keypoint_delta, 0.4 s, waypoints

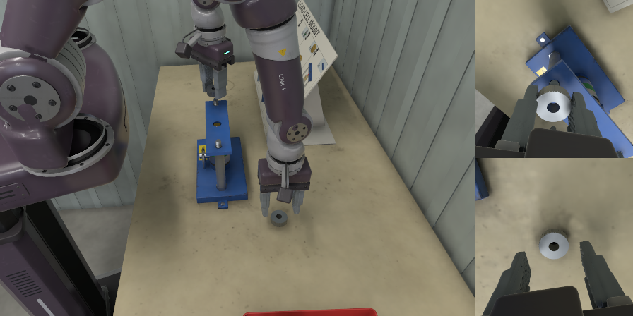R 80 566 475, 0 100 0, 100 0 8, 56. L -64 426 726, 0 100 0, 70 0 -71, 35. Base. Camera 618, -1 67 75, 100 2 0

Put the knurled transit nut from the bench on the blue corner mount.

R500534501499501500499501500 L501521500494500508508500494 B500500500
